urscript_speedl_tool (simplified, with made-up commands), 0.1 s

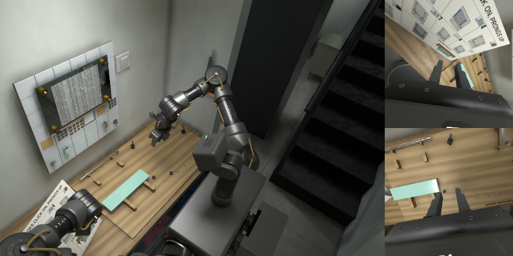R -57 1070 963, -21 97 15, 58 0 82, 32. L -295 1048 508, -29 91 31, -14 -36 92, 30. Base. Camera 1315, 8 70 71, 99 -12 0

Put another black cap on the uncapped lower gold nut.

right: speedl(in_tool([-0.118, 0.053, 0.192, -0.02, -0.67, 0.00]), a=5)
right: rq_move(182)
left: speedl(in_tool([0.000, 0.000, 0.000, 0.00, 0.00, 0.00]), a=5)
left: rq_move(186)
set_base([0.000, 0.000, 0.00])
